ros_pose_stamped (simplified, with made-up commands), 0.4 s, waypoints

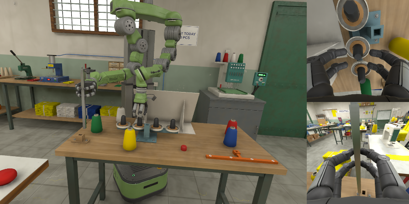R 354 -510 273, 91 -40 -14, -40 -92 -1, 8, tips 18 -13 146, 18 11 146, -18 12 146, -18 -13 146. L 393 -204 116, 0 0 -100, 75 -66 0, 47, tips 18 32 130, 18 -31 131, -18 -32 131, -18 31 131. Base. Camera 1230 -596 452, -84 48 -25, 48 88 6
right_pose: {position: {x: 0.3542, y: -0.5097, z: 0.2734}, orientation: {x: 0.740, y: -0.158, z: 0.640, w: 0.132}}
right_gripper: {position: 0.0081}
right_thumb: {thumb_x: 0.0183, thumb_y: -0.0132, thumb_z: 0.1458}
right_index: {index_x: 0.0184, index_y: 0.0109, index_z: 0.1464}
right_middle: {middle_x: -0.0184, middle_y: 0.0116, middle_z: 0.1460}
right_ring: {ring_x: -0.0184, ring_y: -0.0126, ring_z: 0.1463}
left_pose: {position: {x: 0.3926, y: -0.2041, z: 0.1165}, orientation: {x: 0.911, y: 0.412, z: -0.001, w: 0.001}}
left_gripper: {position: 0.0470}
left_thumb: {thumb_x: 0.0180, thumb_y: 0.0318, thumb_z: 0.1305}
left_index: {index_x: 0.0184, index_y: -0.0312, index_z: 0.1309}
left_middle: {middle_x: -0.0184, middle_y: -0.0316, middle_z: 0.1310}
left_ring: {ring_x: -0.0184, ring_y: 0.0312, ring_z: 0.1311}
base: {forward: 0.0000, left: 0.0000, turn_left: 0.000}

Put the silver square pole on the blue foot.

right_pose: {position: {x: 0.3816, y: -0.4230, z: 0.3054}, orientation: {x: 0.753, y: 0.045, z: 0.655, w: -0.042}}
right_gripper: {position: 0.0000}
right_thumb: {thumb_x: 0.0183, thumb_y: 0.0019, thumb_z: 0.1384}
right_index: {index_x: 0.0184, index_y: -0.0131, index_z: 0.1338}
right_middle: {middle_x: -0.0184, middle_y: -0.0117, middle_z: 0.1344}
right_ring: {ring_x: -0.0184, ring_y: 0.0113, ring_z: 0.1343}
left_pose: {position: {x: 0.4205, y: -0.1748, z: 0.1488}, orientation: {x: 0.888, y: 0.460, z: -0.001, w: 0.001}}
left_thumb: {thumb_x: 0.0180, thumb_y: 0.0312, thumb_z: 0.1308}
left_index: {index_x: 0.0184, index_y: -0.0308, index_z: 0.1309}
left_middle: {middle_x: -0.0184, middle_y: -0.0312, middle_z: 0.1309}
left_ring: {ring_x: -0.0184, ring_y: 0.0314, ring_z: 0.1311}
base: {forward: 0.0000, left: 0.0003, turn_left: 0.000}
